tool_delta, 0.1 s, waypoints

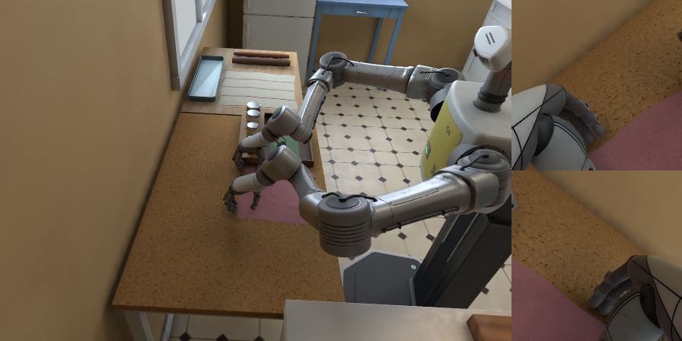R 17 847 1007, 0 100 -1, -100 1 9, 42, tips 14 21 134, 25 79 135, 7 80 136, -11 80 131. L 1 847 824, 1 100 2, 100 -1 -8, 42, tips 14 -22 134, 25 -80 135, 6 -80 135, -11 -80 131. Base. Camera 871, 3 65 76, 100 -5 0

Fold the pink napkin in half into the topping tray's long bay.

R500500508499498500501t500500500i500500500m500500500r500500500 L500500507500498501501t500501500i500499500m500500500 B500500500
